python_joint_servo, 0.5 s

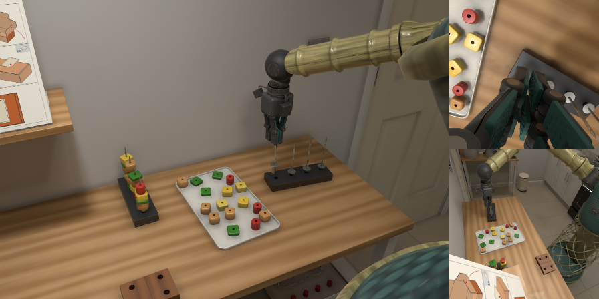R joints 123 42 38 84 -61 -67 24, 845 -396 176, 0 0 -100, 0 -100 0, 4. Torso joints 681. Base. Camera 30 260 814, 72 -42 -55, -50 -86 1
arm.servo_j([2.149, 0.736, 0.671, 1.459, -1.061, -1.178, 0.426])
arm.gripper.move(0.004)
torso.move(0.681)
base.move(0.000, 0.000, 0.000)

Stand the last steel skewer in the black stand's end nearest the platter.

arm.servo_j([2.137, 0.746, 0.656, 1.465, -1.069, -1.154, 0.420])
arm.gripper.move(0.000)
